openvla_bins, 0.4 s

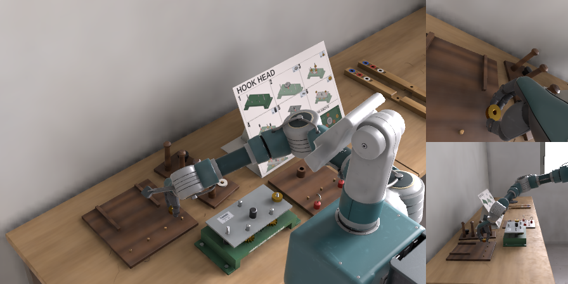R -112 188 1720, -2 76 65, -29 -62 73, 22, tips 16 26 124, 24 63 125, 6 63 126, -10 40 62, -21 40 55. Base. Camera 1300, 2 -76 -65

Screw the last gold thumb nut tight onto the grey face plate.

164 118 80 129 101 105 18 128 129 128 128 128 128 128 128 128 128 129 126 128 129 126 128 128 128
